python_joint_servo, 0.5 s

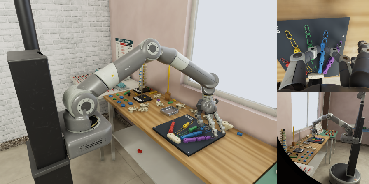R joints -2 58 -25 70 3 68 54, 726 -161 58, -1 -5 -100, -12 -99 5, 9, tips 0 -18 176, 30 113 166, 0 14 178, -30 113 166. Torso joints 709. Base. Camera -127 -684 644, 53 76 -37, 82 -58 0
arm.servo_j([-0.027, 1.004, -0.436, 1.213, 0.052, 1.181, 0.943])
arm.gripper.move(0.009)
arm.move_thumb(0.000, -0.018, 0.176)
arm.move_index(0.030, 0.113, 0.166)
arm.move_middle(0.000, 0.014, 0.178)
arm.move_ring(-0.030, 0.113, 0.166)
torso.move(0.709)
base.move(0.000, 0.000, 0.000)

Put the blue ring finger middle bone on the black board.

arm.servo_j([-0.018, 1.023, -0.443, 1.196, 0.066, 1.177, 0.974])
arm.gripper.move(0.000)
arm.move_thumb(0.000, -0.017, 0.175)
arm.move_middle(0.000, 0.010, 0.177)
